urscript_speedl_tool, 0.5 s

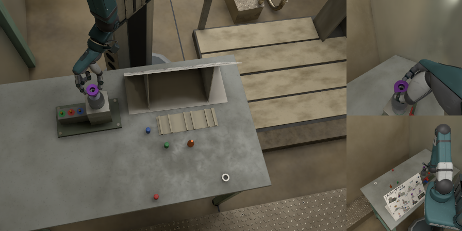R -196 1052 497, 21 82 -54, -93 0 -37, 22, tips 14 21 125, 15 72 125, 7 45 63. Base. Camera 1296, 7 93 36, 100 -8 0

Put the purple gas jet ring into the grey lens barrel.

speedl(in_tool([-0.014, 0.000, 0.021, 0.00, 0.00, 0.00]), a=5)
rq_move(237)
set_thumb([0.000, 0.000, 0.000])
set_index([0.000, 0.000, 0.000])
set_middle([0.000, 0.000, 0.000])
set_base([0.000, 0.000, 0.000])
